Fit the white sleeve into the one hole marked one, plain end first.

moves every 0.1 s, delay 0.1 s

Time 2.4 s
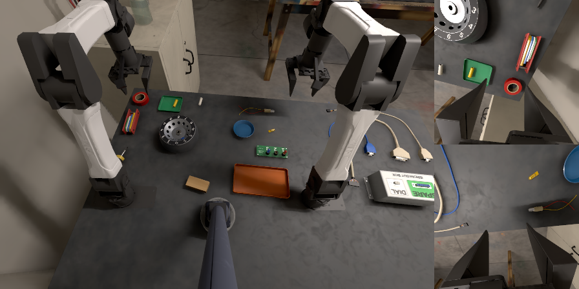C561 R575627375498600500400498502075 L429626376502600500400502501075

hold
L507503506502500500500
L519506514504500501491
L535512522506501501500
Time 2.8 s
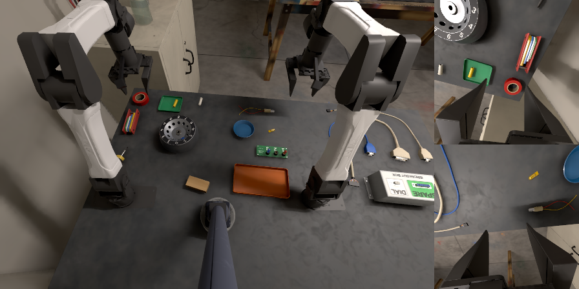C561 R575627375498600500400498502075 L429626376502600500400502501075

L552518528506502502492
L563523531506504502500
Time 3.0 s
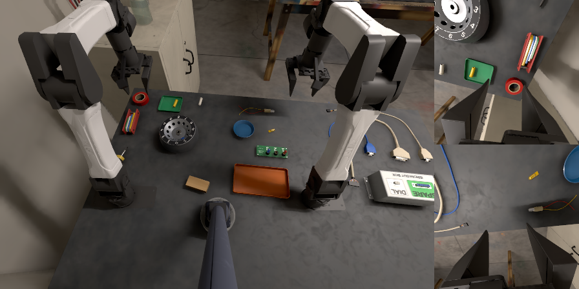C561 R575627375498600500400498502075 L430627376502600500400502501066

L566525531506504502491
L567525528506504501500
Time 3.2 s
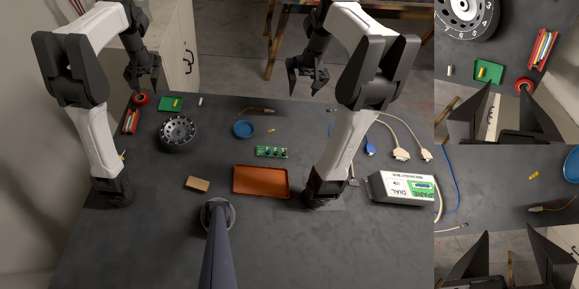C561 R575627375498600500400498502075 L440629380501600503400501505058

L566524526506504501491
L566525524504504502500
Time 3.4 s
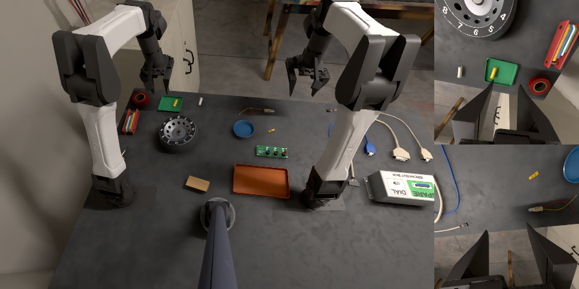C561 R575627375498600500400498502075 L450633383501600504400501509049

L564526521502505503492
L557527517501505503500
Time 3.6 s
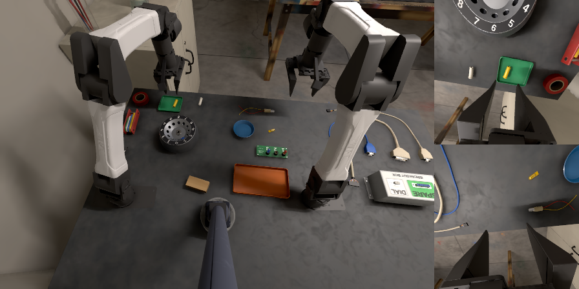C561 R575627375498600500400498502075 L460635386502600506401501513040

L547527511501504503500
L533524506500503503500
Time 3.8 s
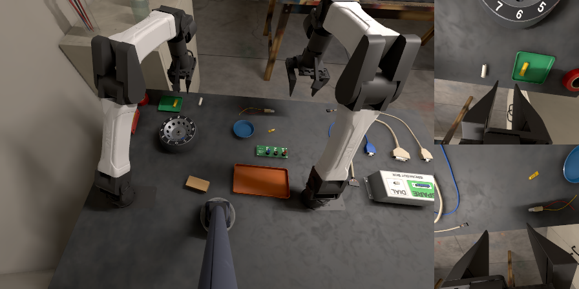C561 R575627375498600500400498502075 L468638389502600508401501516032

L523520505501501503500
L514515505
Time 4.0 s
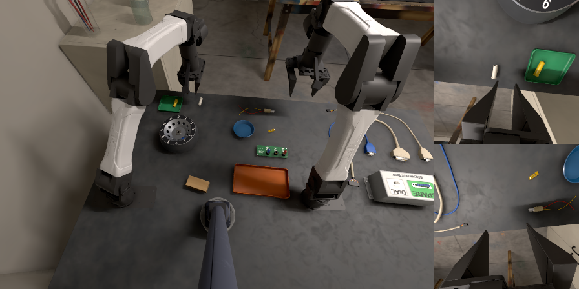C561 R575627375498600500400498502075 L477642391502600509402501520032

L507511503500499503500
L503509502499499502500
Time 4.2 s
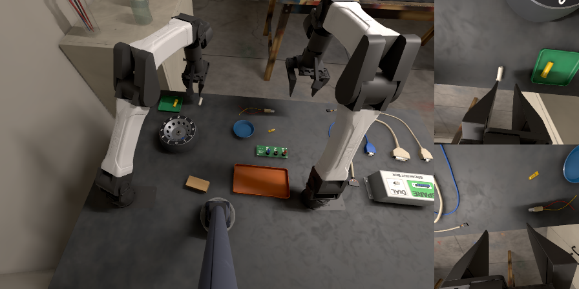C561 R575627375498600500400498502075 L479644391502600509402500521032

hold
L501507500
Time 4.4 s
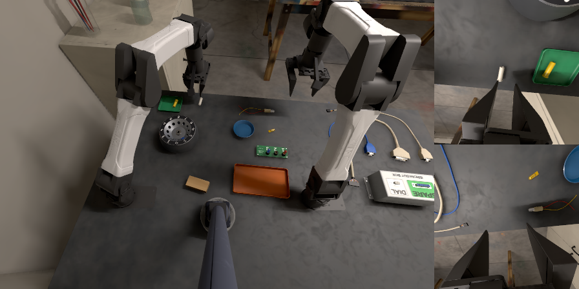C561 R575627375498600500400498502075 L480644391502600510402500521032

hold
hold
L506511504501499501494
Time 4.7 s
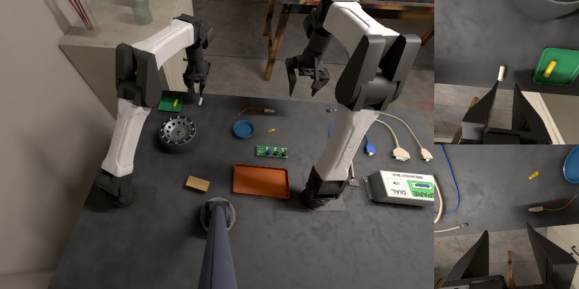C561 R575627375498600500400498502075 L480644392502599510402500521032

L512516508502499500500
L516521510
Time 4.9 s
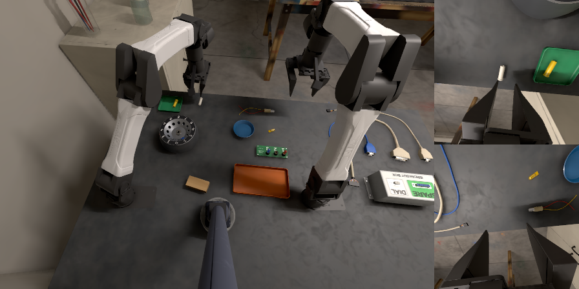C561 R575627375498600500400498502075 L480644392502599510402500521026

L518527510
L515533507501500501500
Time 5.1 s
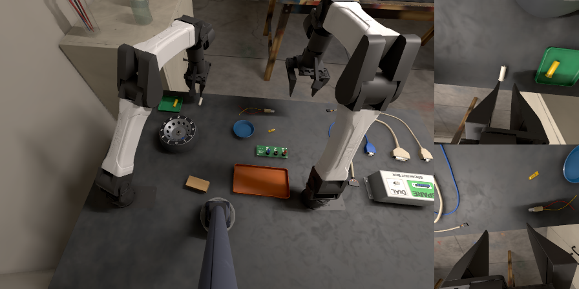C561 R575627375498600500400498502075 L482646392502599510402500521026

L508537502499500502500
L502535501498500503500
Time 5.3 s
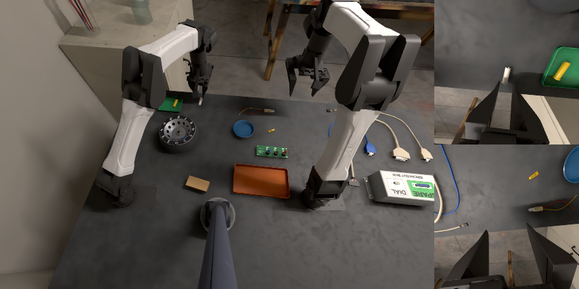C561 R575627375498600500400498502075 L484649393503599510402500521026

L496533500
L494529499
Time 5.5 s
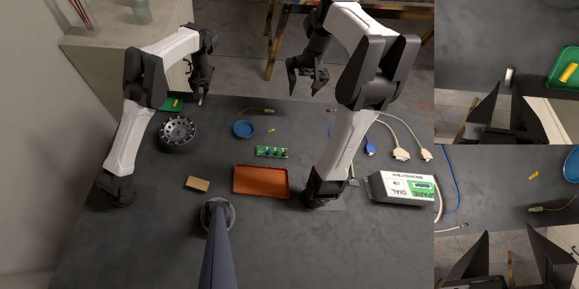C561 R575627375498600500400498502075 L484651393503599510402500521026

L495524499497499503500
L496518500
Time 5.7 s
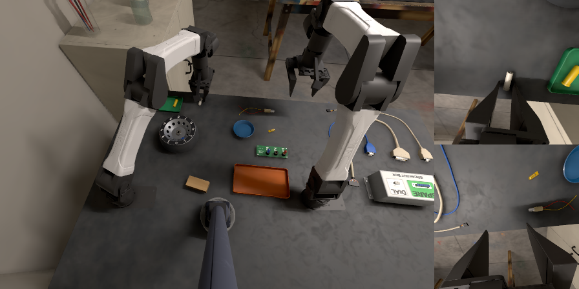C561 R575627375498600500400498502075 L484654393502600509402500521026

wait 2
L497518500498500503474
hold
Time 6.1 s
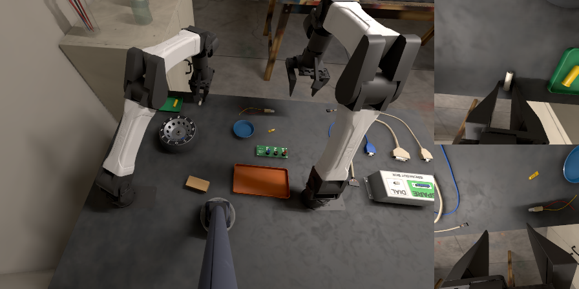C561 R575627375498600500400498502075 L483654393502600509402500521026

hold
hold
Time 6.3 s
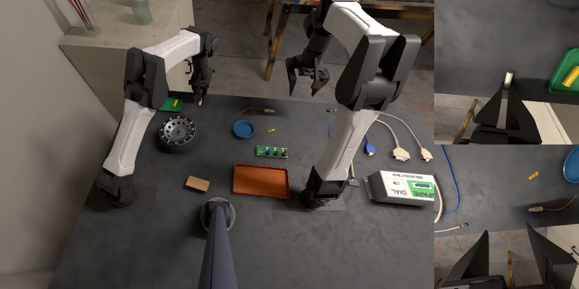C561 R575627375498600500400498502075 L484654393502600509402500521012

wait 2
L497496502501500501500
L498475503505501499500
L500459501511504495500
L501446497517507491500
L499436489524510488500
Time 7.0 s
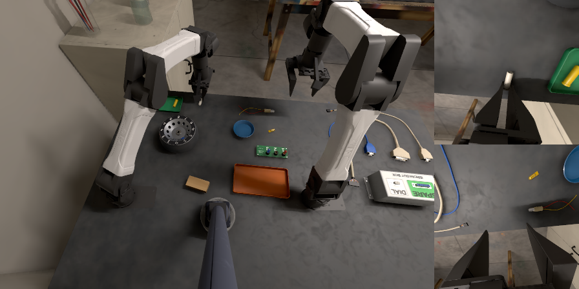C561 R575627375498600500400498502075 L484653393503600510402500521012

L500434485529512484500
L502443480532513483500
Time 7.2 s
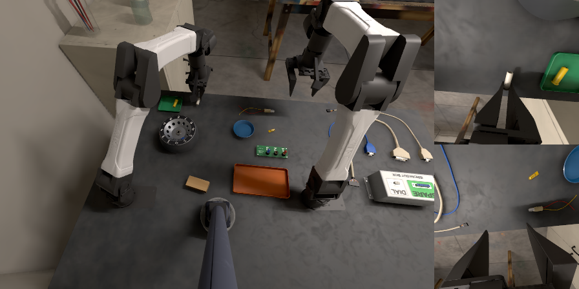C561 R575627375498600500400498502075 L482646390505599514403502524012

L503457473531514483500
L502470466529515484500
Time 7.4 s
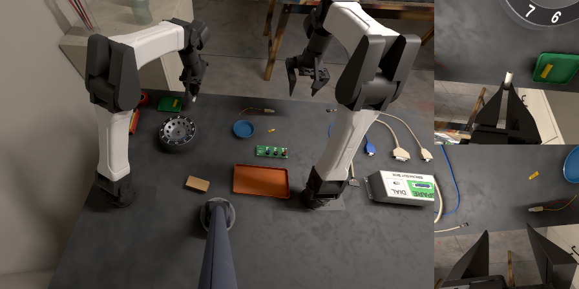C561 R575627375498600500400498502075 L480639386510597523404504527012

L499477461527514485500
L494479458526514485500
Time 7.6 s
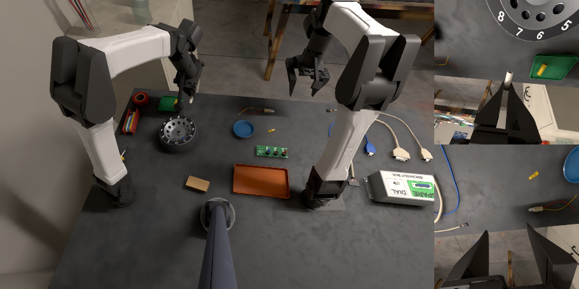C561 R575627375498600500400498502075 L478633378519591536406506534012

L491480457526513485500
L490483456526513486500
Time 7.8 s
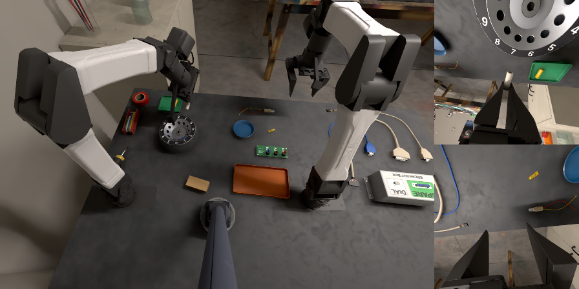C561 R575627375498600500400498502075 L475632370526586543408507540012

L490490456525512487500
L491500460521511489500
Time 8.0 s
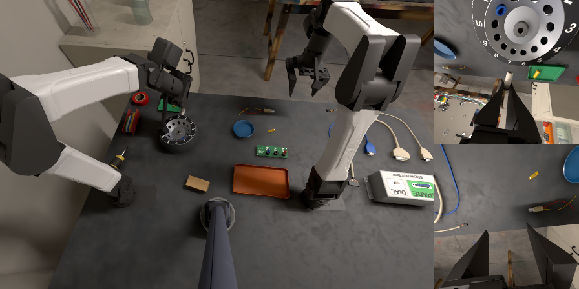C561 R575627375498600500400498502075 L472630363533579551411508544012

L491508466516509491500
L491512476510505494500
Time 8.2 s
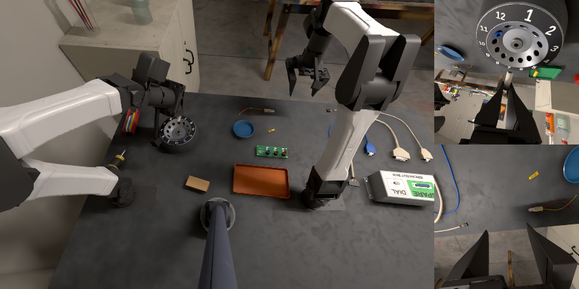C561 R575627375498600500400498502075 L470629357538574556413508548012

L493512485506501497500
L497509492
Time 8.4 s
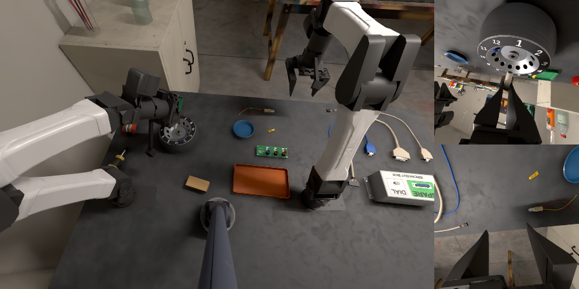C561 R575627375498600500400498502075 L467632350542568560415508551012

L500506496
L501503498
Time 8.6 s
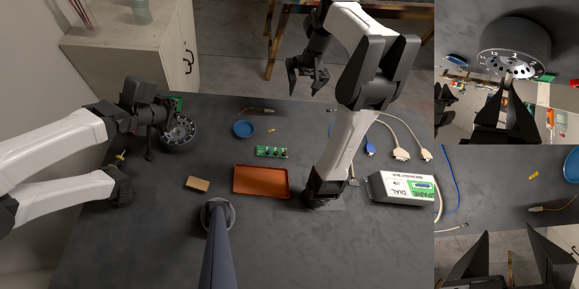C561 R575627375498600500400498502075 L466633348543567561415508552012

hold
hold
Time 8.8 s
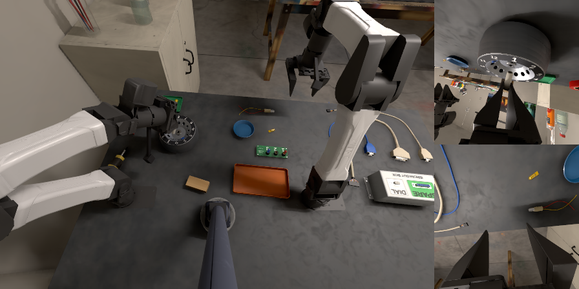C561 R575627375498600500400498502075 L466634348543567561415507552012

L501501502505500499500
L501504502507501499500
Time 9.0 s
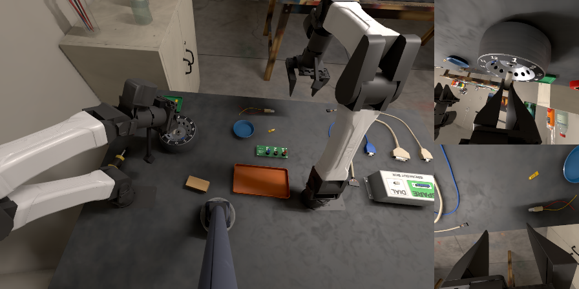C561 R575627375498600500400498502075 L466634348543566561415507552012

L500508500
L499510498
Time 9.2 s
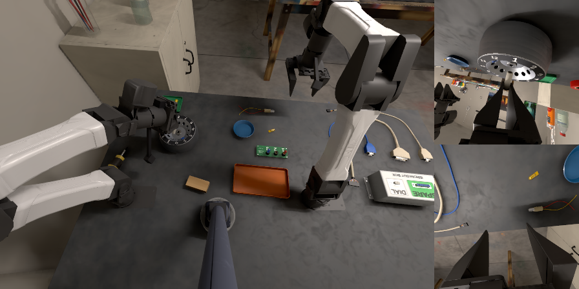C561 R575627375498600500400498502075 L466634348544565562415507552012

L498508498504500500500
L499506499
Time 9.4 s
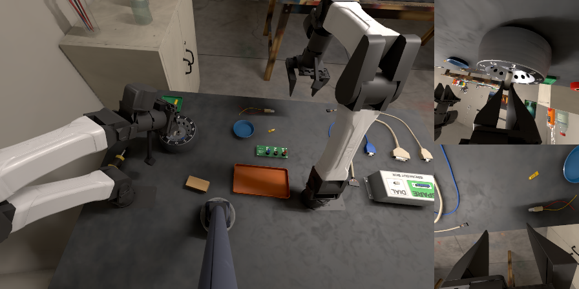C561 R575627375498600500400498502075 L466636347544565563415507552012

L499503500
hold
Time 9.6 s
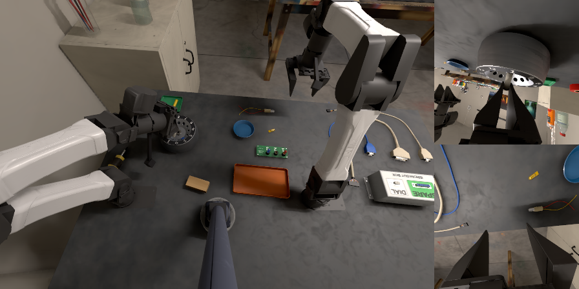C561 R575627375498600500400498502075 L465638346544564563415507553012

hold
L500501501
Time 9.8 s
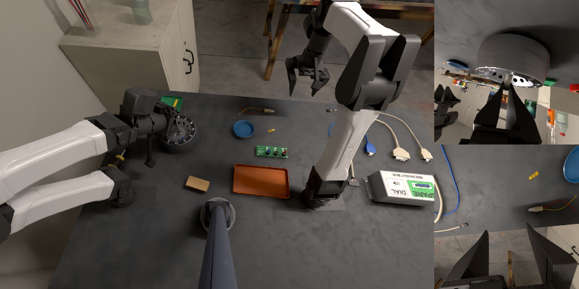C561 R575627375498600500400498502075 L465638346544564563415507552012

hold
L500501500502500500500
hold
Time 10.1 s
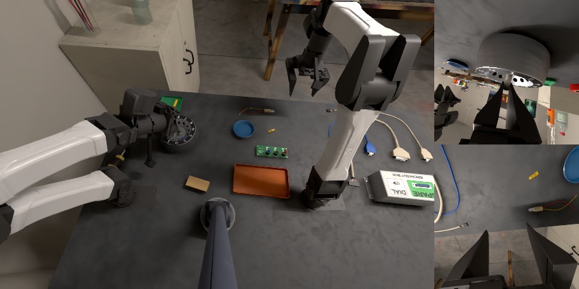C561 R575627375498600500400498502075 L465638346544564563415506552012

hold
L495505498500499501500
L491509495498498502500
L490511493498499502500
L491512492498500503500
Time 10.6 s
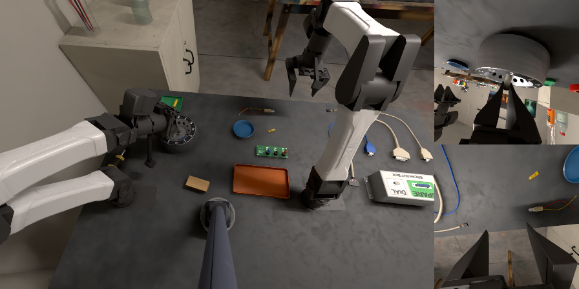C561 R575627375498600500400498502075 L465638346544564563415507552012

L493511491497500501500
L494510492497499500500
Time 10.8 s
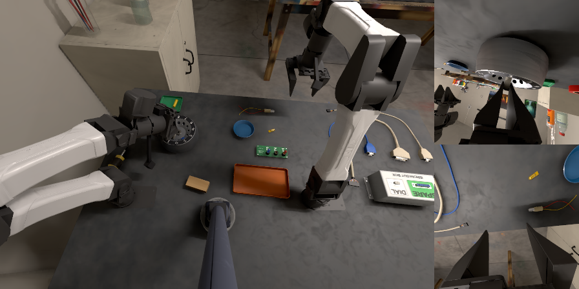C561 R575627375498600500400498502075 L464639346544564563415507552012

L494508492499500501500
L493507492500501502500
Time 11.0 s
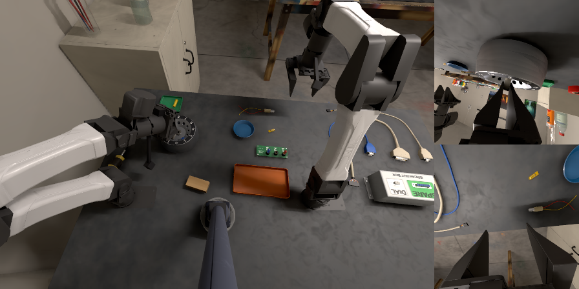C561 R575627375498600500400498502075 L464639345544564563415507552012

L493507491500500500500
L494508490498499500500
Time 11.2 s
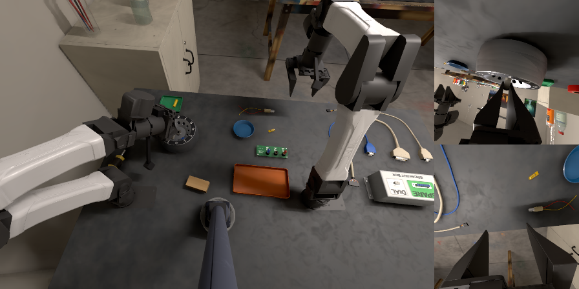C561 R575627375498600500400498502075 L464639345544563564415507552012

L493513488496500502500
L493518487494502505500
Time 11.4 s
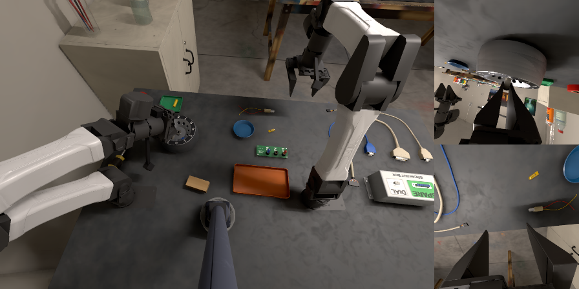C561 R575627375498600500400498502075 L464639345545562565415507552012

L493520487493501506500
L493520487492500505500
L492520488
L492519489493500505500
hold
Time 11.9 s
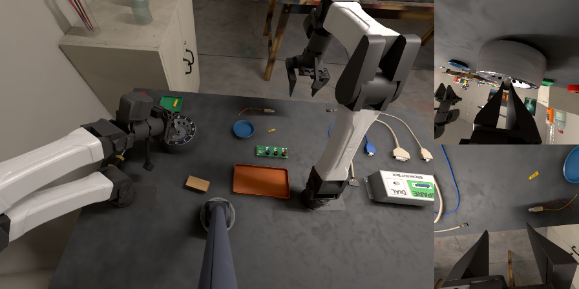C561 R575627375498600500400498502075 L464639344545562564415507553012

hold
L494513490496500503509
L496509491497501502500
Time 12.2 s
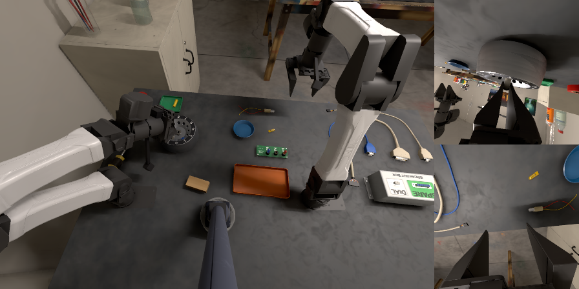C561 R575627375498600500400498502075 L464639344545562564415507553012

L496508491498501501500
L497506492
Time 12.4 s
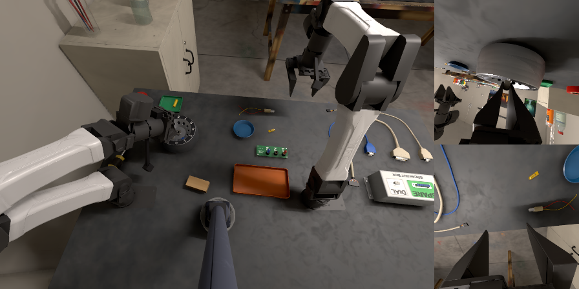C561 R575627375498600500400498502075 L464640344545563564415507553013

hold
L497507493
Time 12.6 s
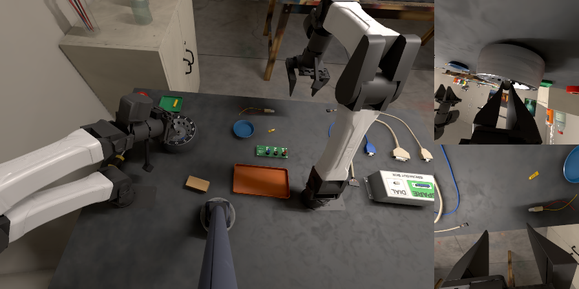C561 R575627375498600500400498502075 L463639344545562564415507553013

hold
hold
hold
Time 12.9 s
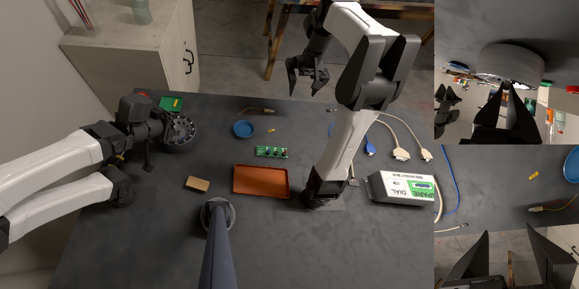C561 R575627375498600500400498502075 L463639343545562564415507553013

L495509492493501504500
L493511491489501506500
L493511491487502508500
L495511491487502508500
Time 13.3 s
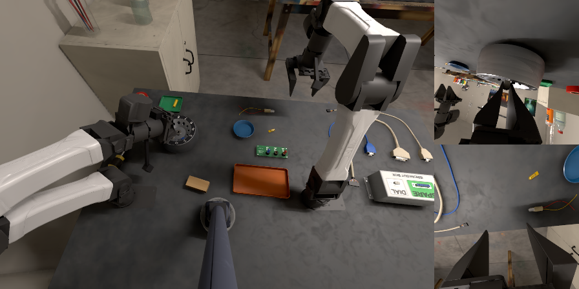C561 R575627375498600500400498502075 L463640343545563564415507552013

L496508493
L495511491496501504500
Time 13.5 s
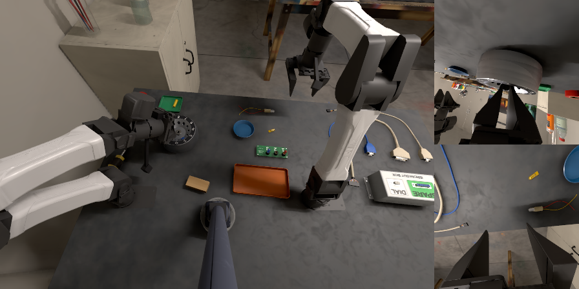C561 R575627375498600500400498502075 L463641343543568559415507552013

L495511490
hold
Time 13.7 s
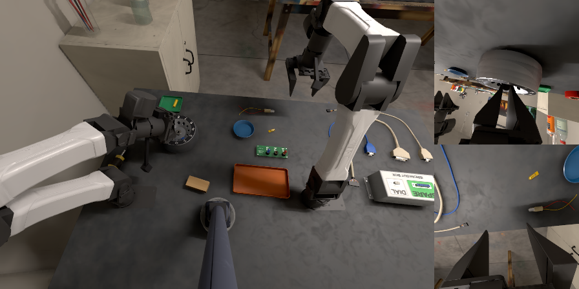C561 R575627375498600500400498502075 L463642343542570558415507552013

hold
L495508493494500503500
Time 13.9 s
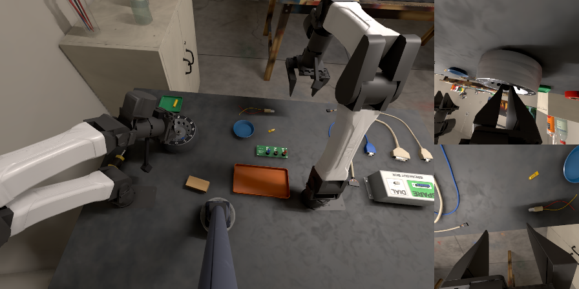C561 R575627375498600500400498502075 L463642342542570558415507553013

L495507493492499503500
L495510491
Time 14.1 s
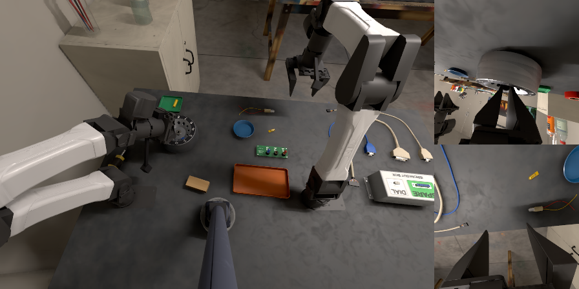C561 R575627375498600500400498502075 L463642342542570558415507553013

L495513487493500503500
L494514486494500503500
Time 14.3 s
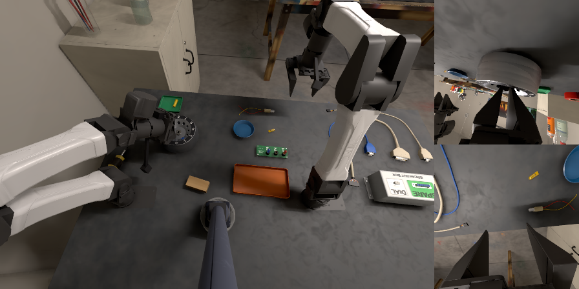C561 R575627375498600500400498502075 L462643342541571557415508552013

L493515485
L492515485494500504500
hold
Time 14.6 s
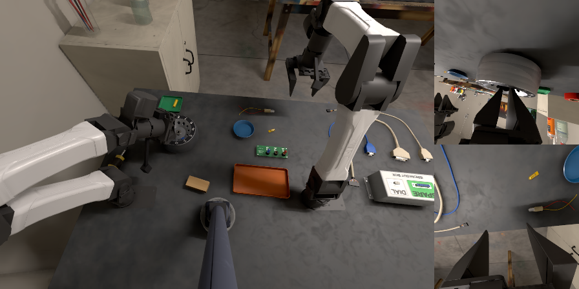C561 R575627375498600500400498502075 L463643342542571557415508553013

hold
L493514487494500503510
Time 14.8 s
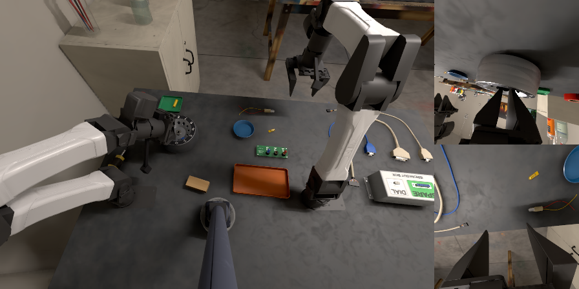C561 R575627375498600500400498502075 L462643341541571557415508553013

L493514487494500503506
hold
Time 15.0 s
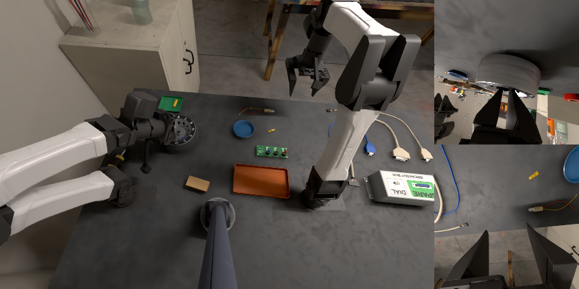C561 R575627375498600500400498502075 L463643341542571557415508553021

hold
L493513487
